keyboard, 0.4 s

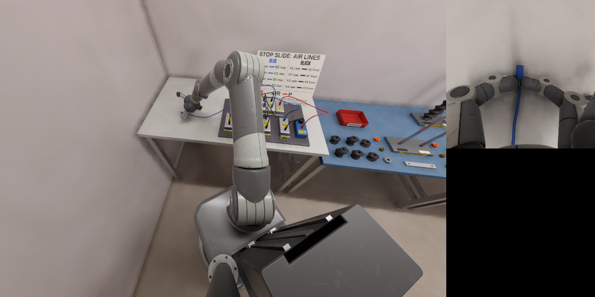R -260 716 753, -54 81 22, 27 -9 96, 5, tips 0 -17 159, 30 124 157, 0 12 161, -30 123 159. Base. Head -27 57. Camera 1545, 0 84 54, 100 0 0

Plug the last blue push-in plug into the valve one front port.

> a1 r16 x5 thumb 0 2 0 index 0 -8 7 middle 0 -3 0 ring 0 -5 4
